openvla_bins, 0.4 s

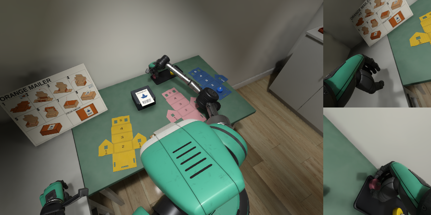R -49 -228 1213, 7 52 85, -57 -68 46, 32, tips 15 23 124, 21 69 126, 4 70 126, -13 69 122, -28 72 109. L -381 345 693, -7 51 86, 65 68 -35, 30, tips 15 -25 124, 21 -69 125, 4 -69 125, -12 -70 122, -28 -72 109. Base. Camera 861, -2 -60 -80

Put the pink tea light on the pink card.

128 128 128 128 128 128 40 129 132 126 128 126 127 128 128 127 128 126 128 128 124 128 128 128 128 128 128 128 79 128 128 128 128 128 128 128 128 128 128 128 128 128 128 128 128 128 128
